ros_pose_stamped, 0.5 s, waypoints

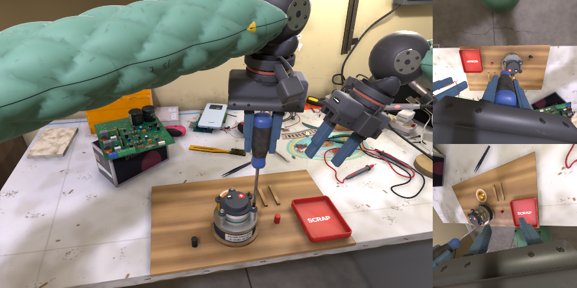R 627 -362 923, 15 39 -91, -33 -84 -42, 60. L 649 -208 990, 0 0 -100, 58 82 0, 29. Camera 342 65 1261, 71 -43 -56, -52 -86 1
right_pose: {position: {x: 0.6272, y: -0.3620, z: 0.9228}, orientation: {x: -0.959, y: 0.180, z: -0.040, w: 0.213}}
right_gripper: {position: 0.0596}
left_pose: {position: {x: 0.6485, y: -0.2084, z: 0.9901}, orientation: {x: -0.304, y: -0.953, z: -0.001, w: 0.001}}
left_gripper: {position: 0.0289}

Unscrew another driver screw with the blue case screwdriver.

right_pose: {position: {x: 0.6274, y: -0.3623, z: 0.9223}, orientation: {x: -0.959, y: 0.180, z: -0.040, w: 0.213}}
right_gripper: {position: 0.0606}
left_pose: {position: {x: 0.6468, y: -0.2074, z: 0.9881}, orientation: {x: 0.179, y: -0.984, z: 0.000, w: -0.001}}
left_gripper: {position: 0.0000}
